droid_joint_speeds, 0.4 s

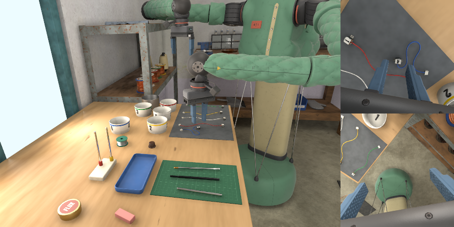R joints 99 53 -95 127 -85 89 -107, 612 -190 258, 0 0 -100, 0 -100 0, 110. L joints 66 32 -74 92 69 -93 123, 820 96 46, 0 0 -100, 92 -40 0, 32. Torso joints 680. Camera 1422 598 391, -62 -69 -38, -73 68 -4

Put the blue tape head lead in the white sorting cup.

[0.00, 0.00, 0.00, 0.00, 0.00, 0.00, 0.00, 0.00, -0.07, -0.01, 0.00, -0.03, -0.07, 0.06, 0.15, 0.71, 0.000]
